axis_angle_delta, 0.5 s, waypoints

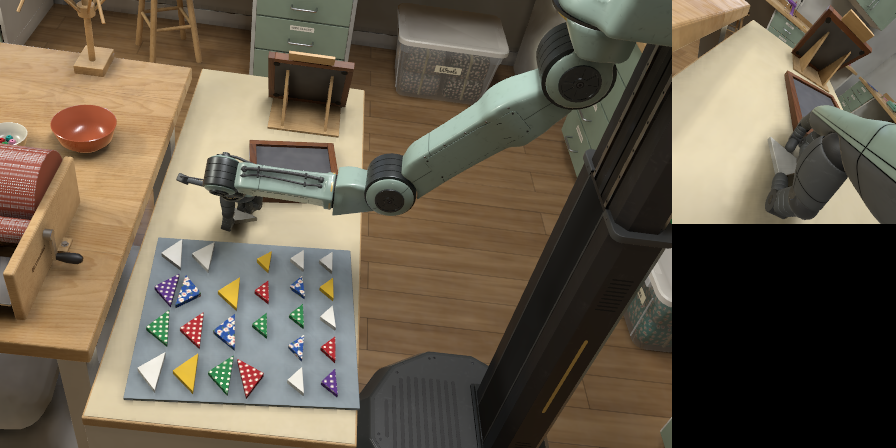R 650 -169 4, 0 0 -100, -31 -95 0, 22, tips 22 27 129, 23 84 131, 8 53 83, -13 49 74. Base. Camera 514 1056 1169, -6 -73 -68, -99 -4 13

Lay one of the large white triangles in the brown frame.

position: -0.1 0.0 2.4; gripper: 0.7; thumb: 0.1 0.3 -0.1; index: 0.0 -0.2 -0.1; middle: 0.0 0.0 -0.2; ring: 0.0 0.1 -0.2
base: 0.0 0.0 0.0
